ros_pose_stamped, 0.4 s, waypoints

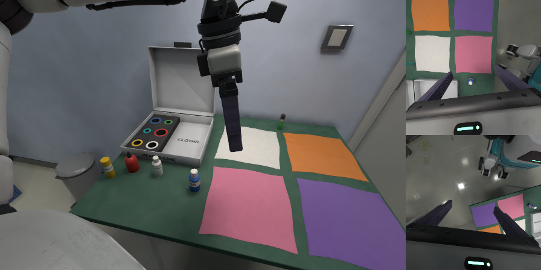R 345 -274 473, 0 0 -100, 0 100 0, 128. L 442 207 281, 13 -16 -98, -82 -57 -2, 128. Base. Head 38 36. Camera 139 54 496, 64 50 -59, 61 -79 0
right_pose: {position: {x: 0.3451, y: -0.2737, z: 0.4729}, orientation: {x: 0.001, y: 1.000, z: 0.000, w: 0.000}}
right_gripper: {position: 0.1280}
left_pose: {position: {x: 0.4421, y: 0.2066, z: 0.2814}, orientation: {x: 0.881, y: -0.462, z: 0.096, w: 0.040}}
left_gripper: {position: 0.1280}
base: {forward: 0.0000, left: 0.0000, turn_left: 0.000}
head: {pan: 0.662, tilt: 0.628}

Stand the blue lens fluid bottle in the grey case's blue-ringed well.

right_pose: {position: {x: 0.3451, y: -0.2740, z: 0.4727}, orientation: {x: 0.001, y: 1.000, z: 0.000, w: 0.000}}
left_pose: {position: {x: 0.4404, y: 0.2286, z: 0.2555}, orientation: {x: 0.941, y: -0.313, z: 0.119, w: 0.036}}
left_gripper: {position: 0.1210}
base: {forward: -0.0002, left: 0.0000, turn_left: 0.000}
head: {pan: 0.659, tilt: 0.627}
